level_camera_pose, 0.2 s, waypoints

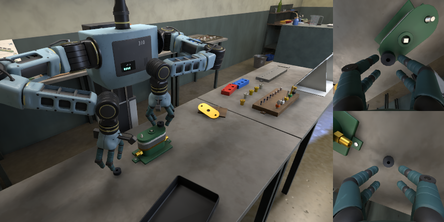R -202 492 528, -11 99 2, -20 0 -98, 39, tips 18 -28 131, 19 27 131, -19 26 131, -19 -27 131. L -31 434 698, 0 99 11, -100 0 5, 36, tips 19 26 131, 19 -26 131, -19 -25 131, -19 25 131. Base. Camera 554, -1 49 87, 100 2 0
R449623382489599502480500402039t500500500i500500500m500500500r500500500 L492609425500599511400500505036t500500500i500500500m500500500r500500500 B500500500

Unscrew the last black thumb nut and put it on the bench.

L495609424507599509421500562036t500500499
